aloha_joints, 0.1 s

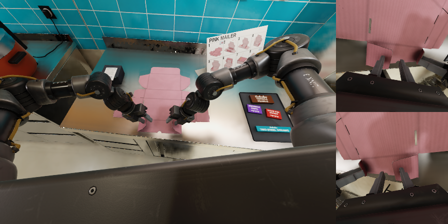R joints 84 26 -116 122 -39 -23 1, 397 -58 60, 7 44 -89, -13 -88 -45, 41. L joints 73 31 -96 112 -56 -9 -25, 421 76 60, -8 -45 -89, -14 -88 46, 40. Torso joints 835. Base. Camera 122 -5 651, 50 -6 -87, -11 -99 0
[1.272, 0.543, -1.672, 1.958, -0.977, -0.151, -0.437, 0.36, 1.460, 0.455, -2.031, 2.130, -0.682, -0.407, 0.020, 0.37, 0.835, 0.000, 0.000, 0.000]

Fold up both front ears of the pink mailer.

[1.201, 0.531, -1.673, 1.907, -0.906, -0.170, -0.515, 0.36, 1.377, 0.455, -2.021, 2.068, -0.603, -0.430, -0.078, 0.37, 0.836, 0.000, 0.000, 0.000]
